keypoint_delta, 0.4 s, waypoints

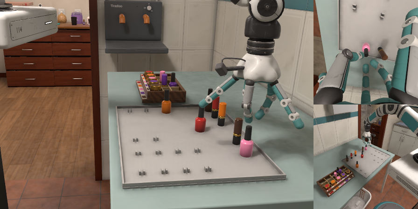R 236 280 754, 0 100 0, 53 -1 85, 24, tips 0 -20 146, 113 -37 129, 12 16 147, -12 16 147, -112 -37 129. Base. Camera 394, 1 33 94, 100 -3 0

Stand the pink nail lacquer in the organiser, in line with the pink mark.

R498534501501500503496501496t500500500i499500500m501501500r499500500l500500500 B500500500
